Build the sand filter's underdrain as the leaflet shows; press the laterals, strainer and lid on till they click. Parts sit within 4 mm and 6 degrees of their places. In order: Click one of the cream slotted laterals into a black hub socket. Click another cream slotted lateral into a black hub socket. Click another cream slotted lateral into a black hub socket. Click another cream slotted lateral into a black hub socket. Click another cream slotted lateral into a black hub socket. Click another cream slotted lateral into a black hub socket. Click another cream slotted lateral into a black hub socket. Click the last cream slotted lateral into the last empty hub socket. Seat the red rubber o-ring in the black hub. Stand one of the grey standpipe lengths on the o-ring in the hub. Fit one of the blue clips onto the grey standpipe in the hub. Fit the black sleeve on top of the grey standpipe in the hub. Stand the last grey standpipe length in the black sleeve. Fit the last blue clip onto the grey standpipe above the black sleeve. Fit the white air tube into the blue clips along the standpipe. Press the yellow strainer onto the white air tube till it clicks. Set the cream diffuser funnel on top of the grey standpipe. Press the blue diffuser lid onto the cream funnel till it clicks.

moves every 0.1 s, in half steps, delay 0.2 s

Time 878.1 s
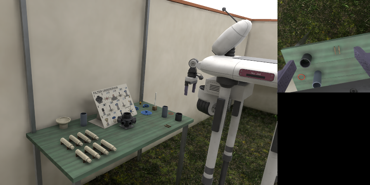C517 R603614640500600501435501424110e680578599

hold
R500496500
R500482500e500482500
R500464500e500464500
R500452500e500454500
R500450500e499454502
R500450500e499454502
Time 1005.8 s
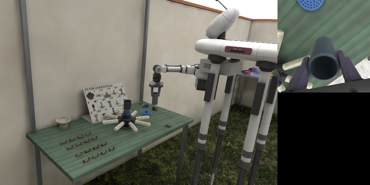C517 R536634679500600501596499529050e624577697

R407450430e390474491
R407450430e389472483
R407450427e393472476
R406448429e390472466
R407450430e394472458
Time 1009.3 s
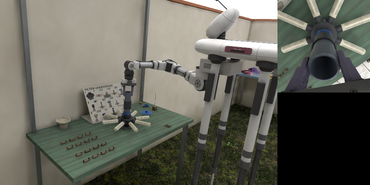C517 R484626640500600501596500529050e565571681

R500484500
R500470500
R500454500
R500444500e502468494
R500450500
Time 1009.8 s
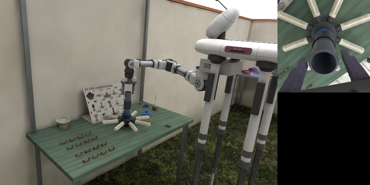C517 R484619640499600501596500529065e565568680

R500466500
R500484500
hold
hold
R500500500
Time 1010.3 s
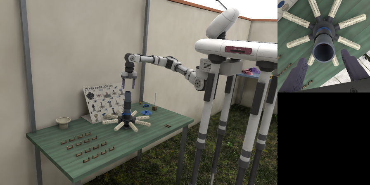C517 R484612640499600501596500529065e565564679

B501500500
B508496500
B520488500
B533480501
B542474501
B547471501
B547471500
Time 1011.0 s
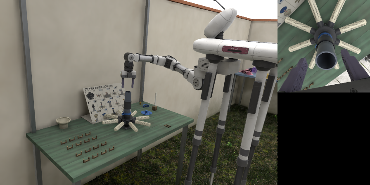C517 R481612651499600501596500529065e561564693

B542475500
B532481500
B519489501
hold
hold
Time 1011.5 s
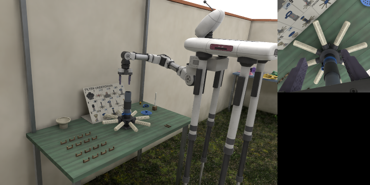C517 R473613676500600500596500529065e554564715

hold
hold
hold
hold
hold
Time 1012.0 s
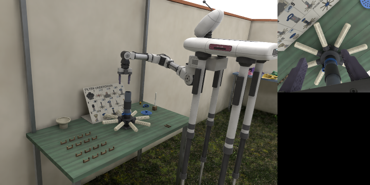C517 R474612675499600501596500529065e554564714

R503488505500502500500
R508480515500504500520
R520498532500510500500
R530528551500516500500
R541556573500522500500e560520540
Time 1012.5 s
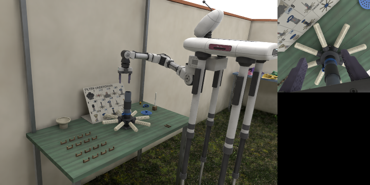C517 R475610677499600501596500527065e557563716

R549570588500526500500
R554574595500528500500
R557576594500528500500e576538537
R557578597500528500500e578532531
R557578597500530500500e575536526
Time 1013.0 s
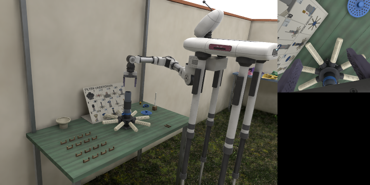C517 R487626699499600501600501505085e576572727

R557578597500530500500e571538521
R556578599500530500500e565538515
R556578599500530500500
R557576597500528500500
R557578597501528498500e551536504
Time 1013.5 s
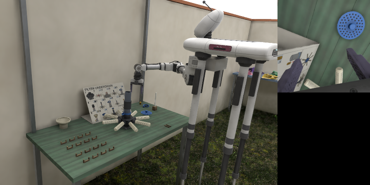C517 R504649728500600501597501475085e595582732

R557578597501530498500e543530502
R555578596500530500500e534536500
R554574595500528500500e531540497
R549568588502526501500e521536497
R545562574503522500500e517536496
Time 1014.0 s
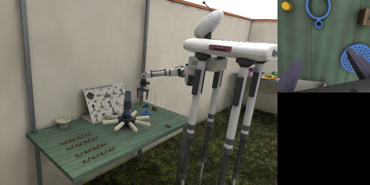C517 R520670754500600500587500450085e606593733

R530542554500516500500e508522496
R519526534500510500500
R508512515
R503504505
hold
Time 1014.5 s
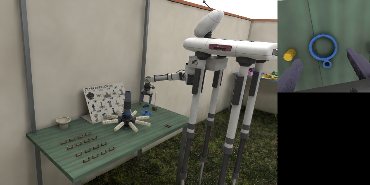C517 R528681766500600500579500439085e608598732

R500500500
hold
R500500500500502500500
R500510500
R501530498
R501544498
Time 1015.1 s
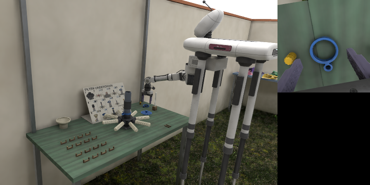C517 R528681767500600501579500439085e608599732

R500544500
R500532500500500500471
R500516500
R500506500
hold
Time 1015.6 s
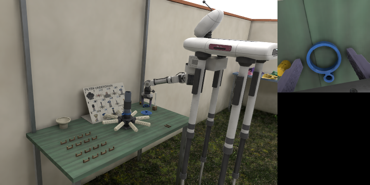C517 R528690766501600500579500439085e606604731

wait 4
R500500500500500500490
hold
R501500498
hold
hold
hold
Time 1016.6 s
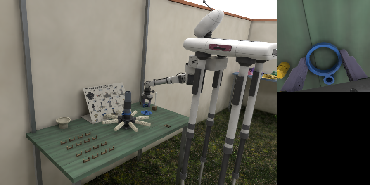C517 R528691766500600501579500439061e606604731

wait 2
R500482500
R500458497e509472505
R496430483e515458507
R487412463e515450507
R478410432e513450506
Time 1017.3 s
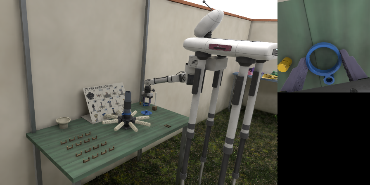C517 R528682765500600501579500439061e608599732

R470418408500502500500e501456506
R463428394e492462504
R462434390498502499500e480468502
R461434387e475466502
R463436388497504500500e467470502
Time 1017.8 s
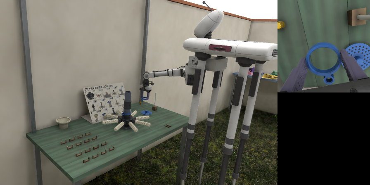C517 R519661741500600502578501438061e608588733

R463436388
R462432390500502500500e450466497
R463436388500502500500e444466495
R462434390e435462490
R463434388498502499500e432464488
